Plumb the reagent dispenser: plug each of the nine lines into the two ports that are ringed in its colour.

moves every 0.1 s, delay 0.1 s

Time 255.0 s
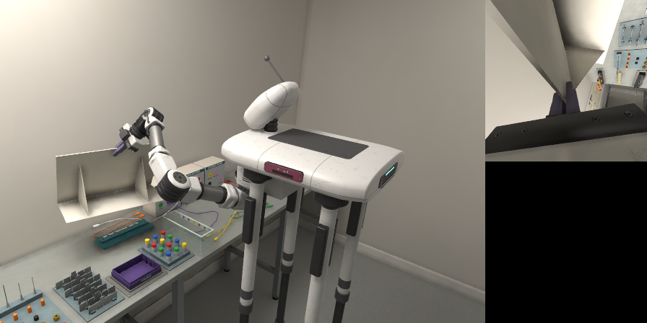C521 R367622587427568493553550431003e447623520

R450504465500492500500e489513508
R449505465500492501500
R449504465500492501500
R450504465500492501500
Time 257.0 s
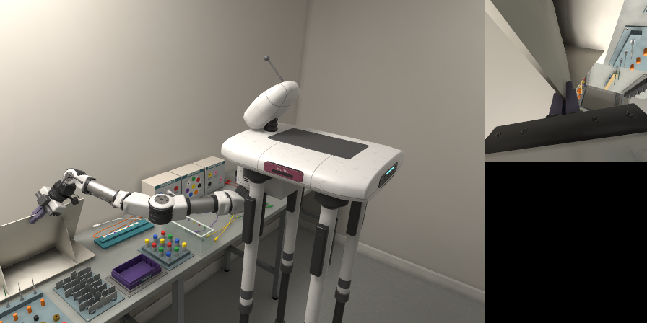C521 R308674539432569475569549447003e434651531

hold
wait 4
R500500500
R500502500501500501500
R500504500
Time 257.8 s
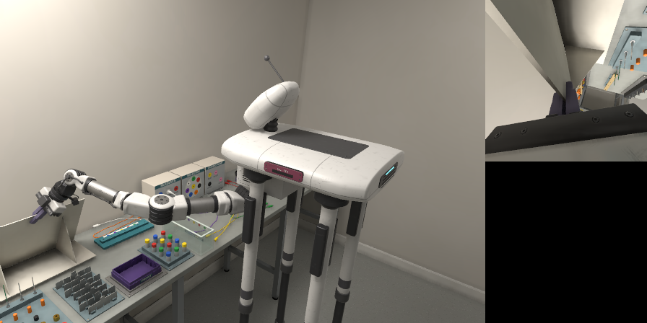C521 R308674539432569475569550448003e434651531

R500505500
R500505501500500501500
R501505501
R501506500
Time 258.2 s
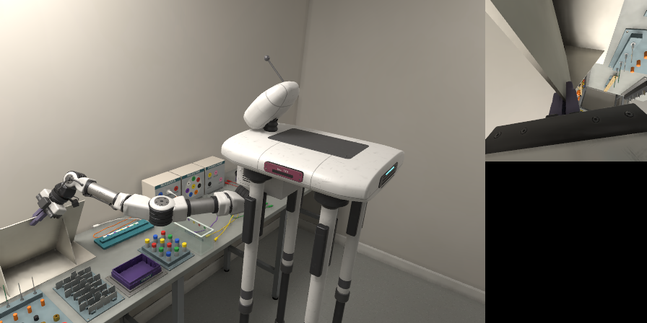C521 R308676539431568476569551448003e434653531

R500507500
R500499500
hold
R499499500
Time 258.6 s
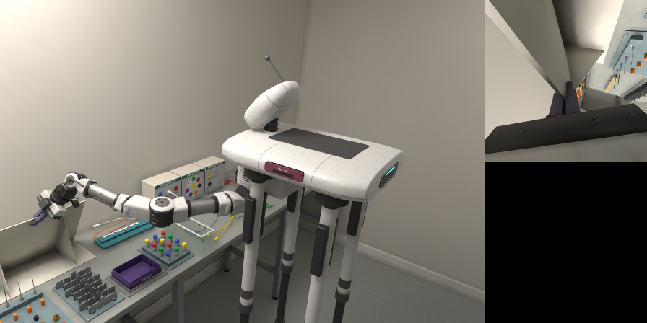C521 R309677539431568476569551448003e435653530

hold
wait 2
R500500500499500500526
hold
hold
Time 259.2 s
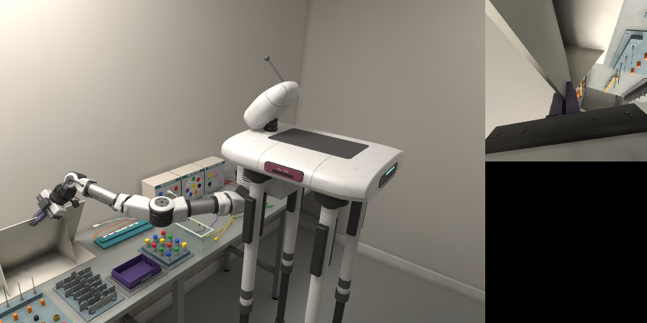C521 R309676539431568476569551448003e434653531

hold
hold
hold
hold
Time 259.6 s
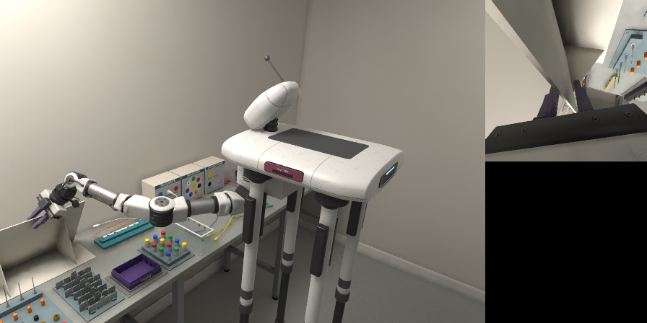C521 R309676539431568475569550448029e434653531

hold
hold
hold
R500501500
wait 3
R502494498
R506487495
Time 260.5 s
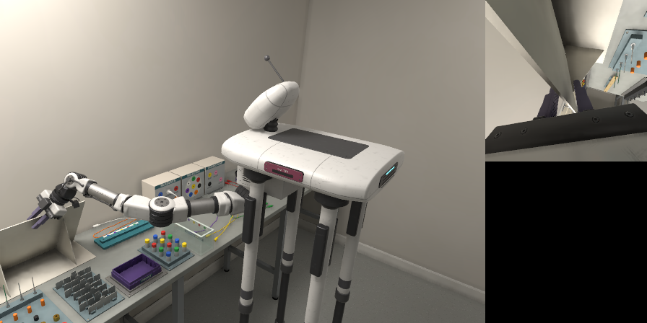C521 R309677539431568475569550448029e435653530

R511476491
R517470490500502499500
R526470498501510497500
R536477507502518495500
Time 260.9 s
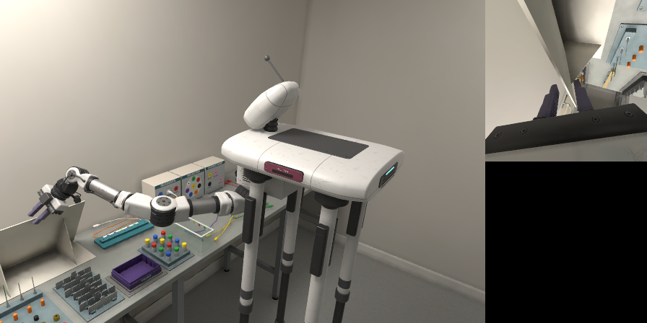C521 R314667536431569477568550446029e439648522

R546487519502528492500
R554495530501536489500
R558500536500540488500
R559501538499541487500
